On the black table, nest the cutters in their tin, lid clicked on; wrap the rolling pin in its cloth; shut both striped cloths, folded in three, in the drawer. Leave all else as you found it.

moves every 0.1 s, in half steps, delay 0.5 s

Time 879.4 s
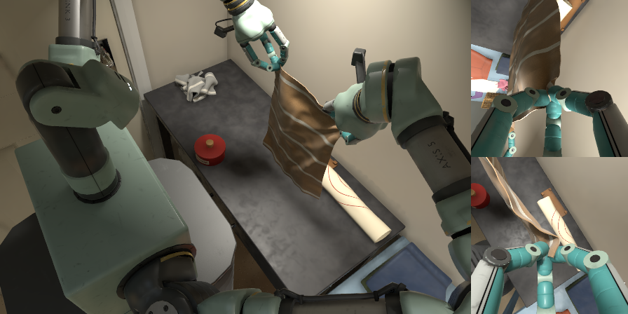C553 R553626367505583555590519462000t500491644i502505642m493497641e562590267 L522626411554583485498519598000t500507644i501494643m491501643e421567434

hold
hold
hold
hold
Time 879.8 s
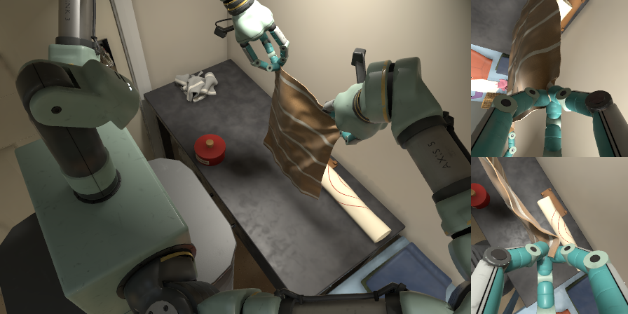C553 R553626367506583555590519462000t500491644i502505642m493497641e562590267 L522626412554583485498519598000t500507644i501494643m491501643e421567434

hold
hold
hold
hold
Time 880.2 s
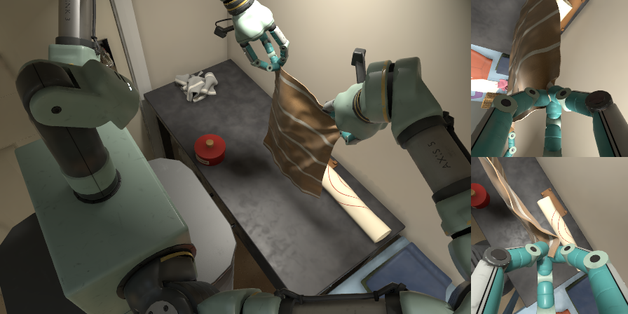C553 R553626367506583555590519462000t500491644i502505642m493497641e562590267 L522626412554583485498519598000t500507644i501494643m491501643e421567434

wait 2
B497500500
B487501500
B473502500
B459503500
B448503500
B440504500
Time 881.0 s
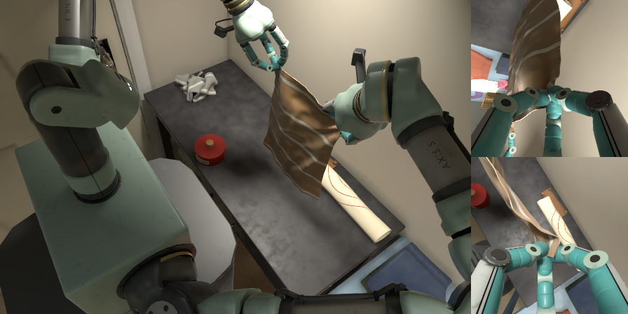C553 R553626367505583555590519462000t500491644i502505642m493497641e562590267 L522626412554583485498519598000t500507644i501494643m491501643e421567434

B435504500
B435505500
R507502504500500500500 B439504500
B446504500
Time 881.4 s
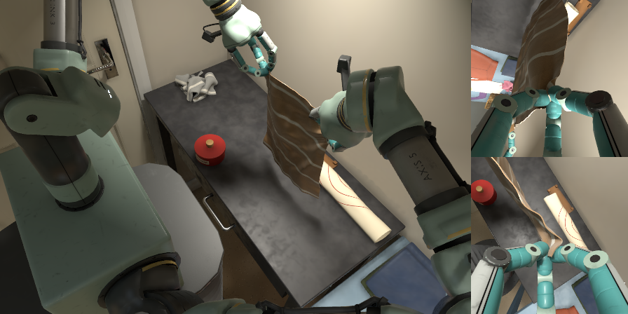C553 R543626362505583555590520462000t500491644i502505642m493497641e554590262 L512626406553583485498519598000t500507644i501494643m491501643e412567429

B456503500
R503500499 B468502500
B483501500
hold
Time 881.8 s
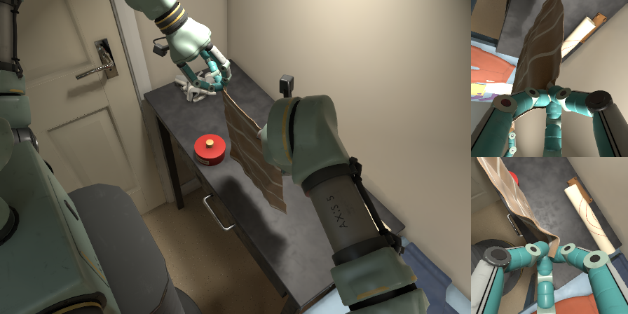C553 R518625348506583555590519462000t500491644i502505642m493497641e532590250 L488625392554583485498519598000t500507644i501494643m491501643e390567417

hold
hold
hold
hold
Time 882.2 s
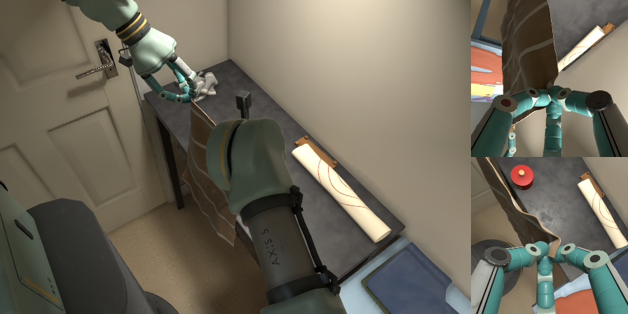C553 R504625340506583556591519462000t500491644i502505642m493497641e515590241 L473625384554583485498519598000t500507644i501494643m491501643e375568408

hold
hold
hold
hold
